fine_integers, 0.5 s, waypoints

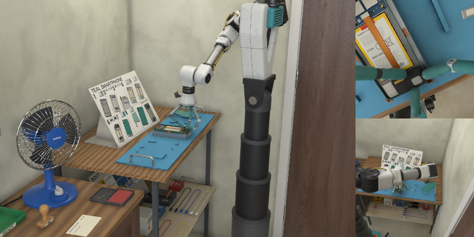R 419 -221 23, 5 -1 -100, -77 -64 -3, 26, tips 0 -20 167, 17 9 167, -16 10 167. Base. Camera -507 1681 809, 43 -84 -32, -89 -46 1
41860,-22103,2306,-28277,13300,-758,2613,0,-2042,16703,1690,940,16679,-1582,984,16662,0,0,0

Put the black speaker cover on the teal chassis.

41866,-22084,2276,-28276,13302,-763,3198,0,-2346,16733,2039,1192,16728,-1986,1134,16712,-2,0,0
